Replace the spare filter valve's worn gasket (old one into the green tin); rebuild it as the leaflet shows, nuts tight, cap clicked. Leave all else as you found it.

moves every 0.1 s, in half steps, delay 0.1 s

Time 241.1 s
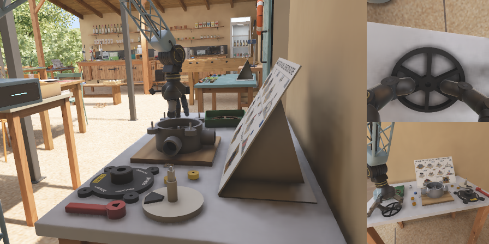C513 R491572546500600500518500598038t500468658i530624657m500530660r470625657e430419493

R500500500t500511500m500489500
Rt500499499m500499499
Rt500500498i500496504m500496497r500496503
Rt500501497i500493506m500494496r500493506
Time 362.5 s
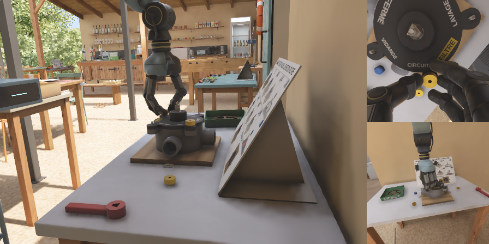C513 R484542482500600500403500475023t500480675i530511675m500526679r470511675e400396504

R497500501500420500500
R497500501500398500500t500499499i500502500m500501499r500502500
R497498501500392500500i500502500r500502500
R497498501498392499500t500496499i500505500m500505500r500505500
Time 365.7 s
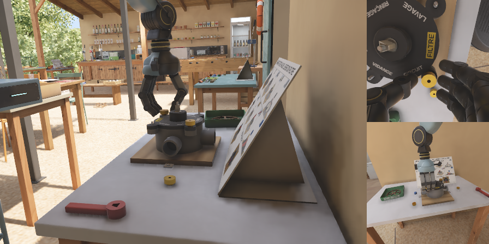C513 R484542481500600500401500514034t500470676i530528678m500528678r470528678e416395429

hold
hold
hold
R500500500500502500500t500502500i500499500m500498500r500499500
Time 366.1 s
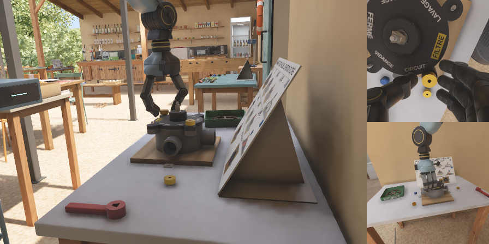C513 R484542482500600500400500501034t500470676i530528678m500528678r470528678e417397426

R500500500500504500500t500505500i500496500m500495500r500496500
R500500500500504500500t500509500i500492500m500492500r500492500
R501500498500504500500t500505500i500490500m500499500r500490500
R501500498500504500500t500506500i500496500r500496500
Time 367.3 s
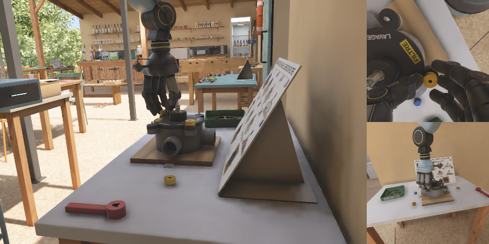C513 R484543481500600500444500583022t500481675i530514676m500526679r470514676e414392438

R496498500500608500500m500488497
R497498501500608500500i500499500
R497498501500610500500e484486558
R497498501500610500500
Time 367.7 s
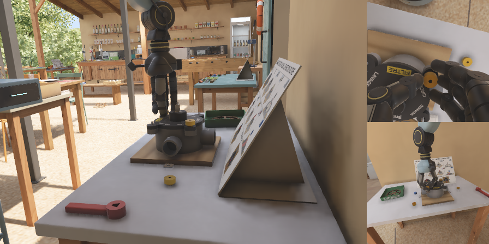C513 R483543481500600500517500599022t500481675i530513676m500526679r470513676e411389447

R498498503500608500500m500487496r500499500
R499498502500608500500
R499498502500608500500
R501498503500608500500
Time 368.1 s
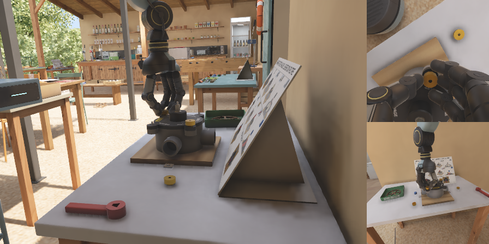C513 R482543481500600500581500559022t500481675i530512676m500526679r470512676e408387457

R501498503500608500500
R501498503500608500500
R502498501500608500500
R503498502500610500500
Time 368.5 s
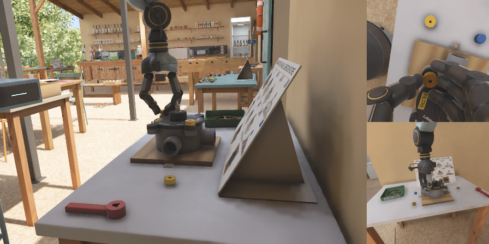C513 R482543482500600500599500487022t500481675i530512676m500526679r470512676e406387467

R503498502500610500500
R504500500500608500500
R503500499500608500500
R504498498500608500500
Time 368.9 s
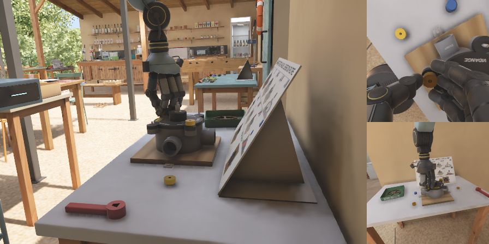C513 R483543482500600500563500422022t500480675i530512676m500526679r470512676e405388476

R504498498500608500500
R504500498500608500500
R504500498500610500500
R502500497500610500500
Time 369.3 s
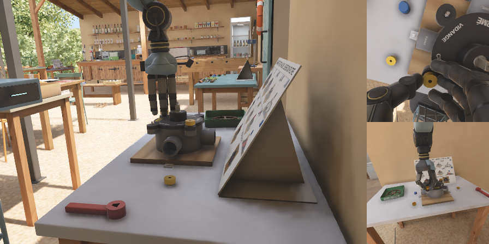C513 R483543483500600500491500400022t500480675i530512676m500526679r470512676e403389486

R502498497502608501500
R502500497502608501500e491520555
R501500494500606500500
R500498496500604500500
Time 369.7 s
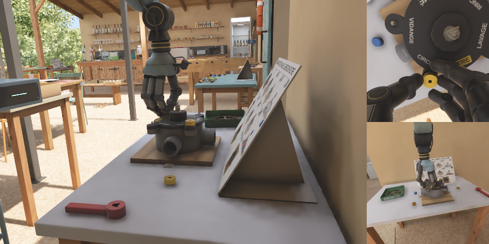C513 R484543482500600500424500435022t500480675i530512676m500526679r470512676e402393496

R500500496500582500500
R499498497500544500500
hold
hold
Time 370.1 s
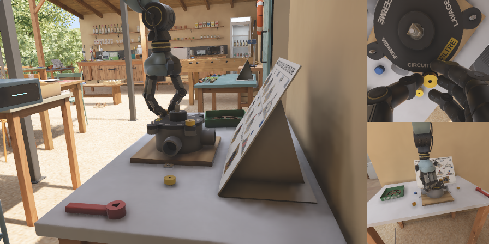C513 R484543482500600500403500476022t500480675i530512676m500526679r470512676e400396504

hold
R498498499500498500500t500506498m500493498
R497498498500490500500t500499500m500499500
R497500498500456500500i500501500m500501500r500501500
R497500501500420500500
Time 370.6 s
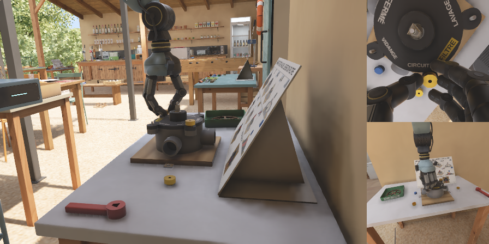C513 R484543482500600500404500473023t500479676i530512676m500526679r470512676e400396504

R497500501500398500500t500500499i500502500m500502500r500502500
R496498502500392500500i500502500r500502500
R496498502500390500500t500496499i500506500m500505499r500506500
R497498501500390500500t500493500i500511502m500506500r500511502
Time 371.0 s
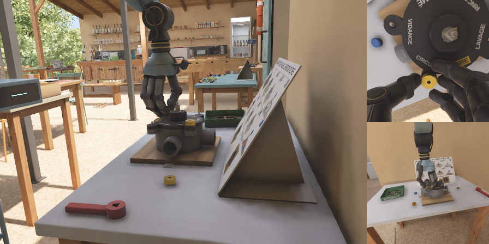C513 R484543482500600500438500422027t500477676i530514676m500527679r470514676e402392495

R499500497498390499500t500492500i500511502m500504500r500511502
R497500501500392500500t500495501i500508502m500501500r500508502
R496498502500392500500i500505501m500499500r500505501
R498500499500392500500t500500501m500498499
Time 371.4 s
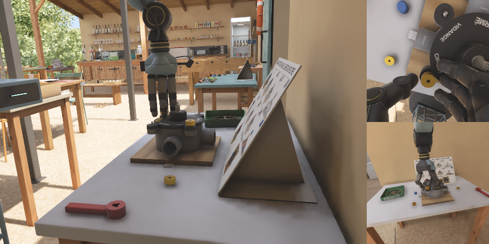C513 R483543482500600500510500401038t500470675i530525678m500532678r470525678e403389485

R497498498500392500500t500501500m500497500
R497498498500392500500m500497500
R499500497500392500500m500497500
R499500497500392500500
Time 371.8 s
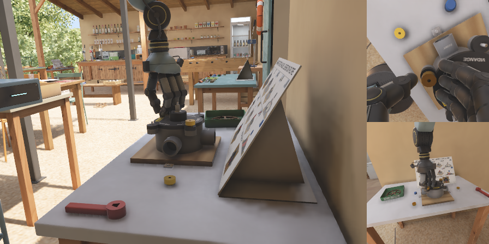C513 R483542482500600500576500435036t500470676i530527678m500529678r470527678e405388475

R499500497500392500500
R499500497500392500500
R499500497500392500500
R501500498500392500500e510502459
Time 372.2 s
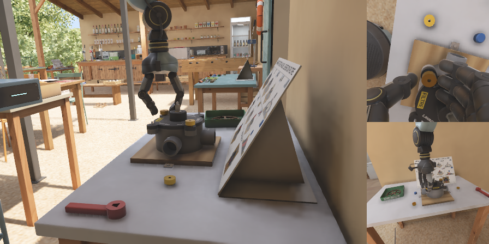C513 R483543481500600500600500506034t500470676i530527678m500528678r470527678e407387465

R502500497500392500500
R501500498499392502500
R502500497499392502500
R501500498500392500500
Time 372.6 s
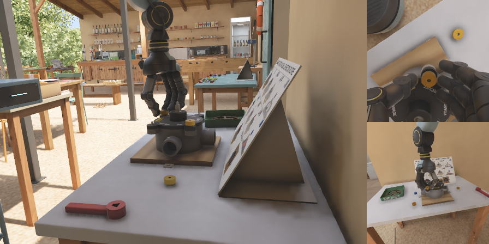C513 R483543481500600500568500573034t500470676i530527678m500528678r470527678e409388456

R501500498500392500500
R501500498500392500500
R502500501500392500500
R502500501500392500500
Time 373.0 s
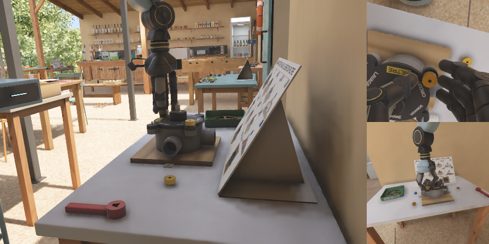C513 R483543481500600500498500600034t500470676i530527678m500528678r470527678e411389447

R502500501500392500500
R502500501500392500500
R502500501500392500500
R502500501500392500500
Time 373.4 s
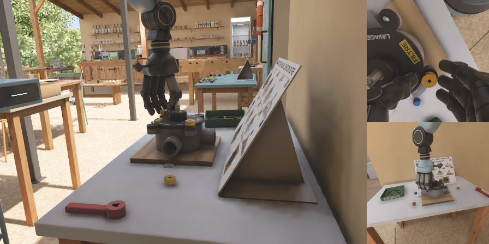C513 R484543481500600500429500571034t500470676i530527678m500528678r470527678e414392437

R501500503501394498500
R499500502500414500500
R499500502500454500500
R500500500
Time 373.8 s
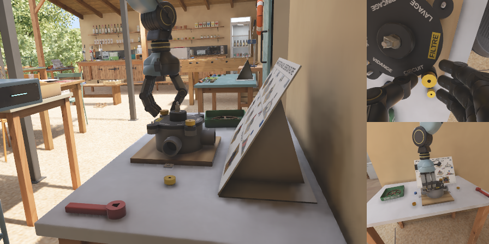C513 R484542481500600500400500507034t500470676i530527678m500528678r470527678e416397427

hold
hold
R502500501t500503500i500497500m500497500r500497500
R503502499500504500500t500507500i500493500m500493500r500493500
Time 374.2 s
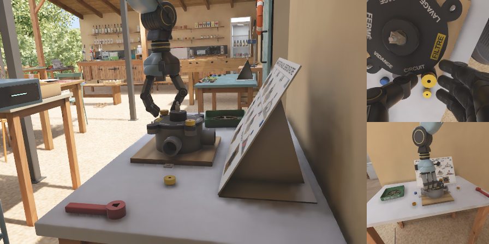C513 R484543481500600500400500501034t500470676i530527678m500528678r470527678e417397426

Rt500510500i500490500m500490500r500490500
R501500498500504500500i500494500m500499500r500494500
R502500501500504500500t500503498i500500499m500497498r500500499
R502500501500510500500t500508496i500499498m500493497r500499498
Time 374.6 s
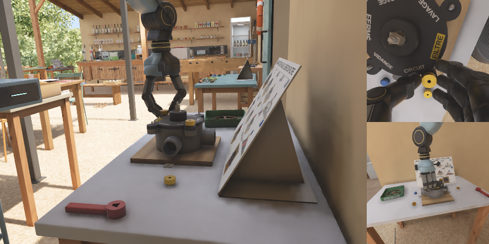C513 R484543481500600500400500503024t500478676i530519678m500525679r470519678e417397426

R501500498500540500500t500514493i500495497m500488496r500495497
R499500497501572498500t500515493i500494497m500487496r500494497
R499498497501594498500t500516494i500493498m500485496r500493498
R498498496500602500500m500484495
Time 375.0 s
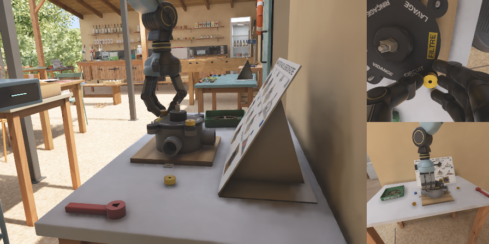C513 R484543481500600500404500529022t500481674i530516675m500526678r470516675e416396430

R497498498500606500500
R497498498500606500500i500498500m500482495r500498500
R496498500500606500500i500498500m500481495r500498500
R496498500500604500500t500515494
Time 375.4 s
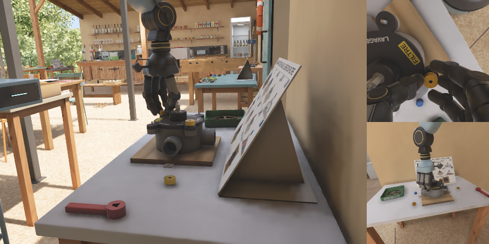C513 R484543480500600500448500586021t500482674i530511674m500526678r470511674e413392439

R497498501500604500500
R497498501500604500500
R497498501500606500500e485488556
R499498502500606500500
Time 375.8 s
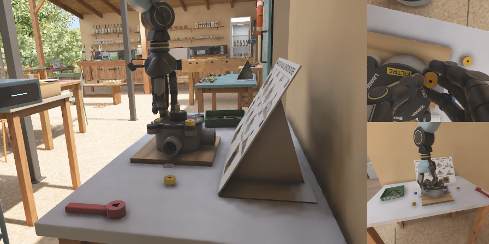C513 R483543480500600501519499598021t500482674i530510674m500526679r470510674e411389448

R498498503500606500500t500515494i500499500m500480494r500499500
R499498502500606500500
R501498503500604500500
R501498503500598500500
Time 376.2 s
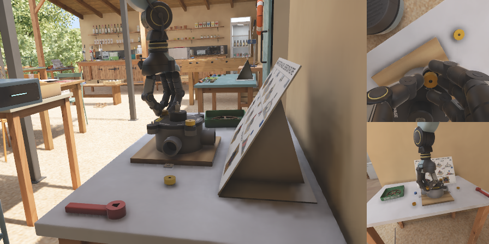C513 R482543481500600501581500559021t500482675i530509674m500526679r470509674e408387458

R502498501500564500500
hold
R502498497499504502500
hold
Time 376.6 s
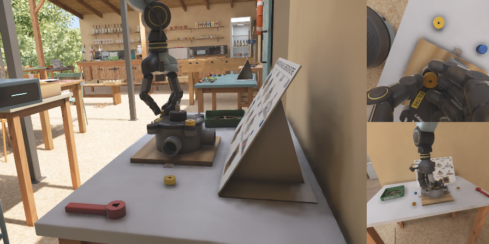C513 R482543482500600501599500516021t500481675i530509674m500526679r470509674e407387464

hold
hold
R503500499498518499500
R503500499500538500500
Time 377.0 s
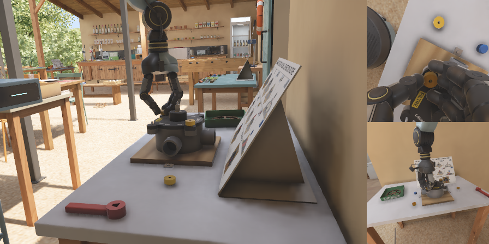C513 R482543481500600500599500516021t500481675i530509674m500526679r470509674e407387464

R502498501500548500500
R503498499500550500500
R502500501500550500500
R503500499500546500500t500517493i500499500m500479493r500499500
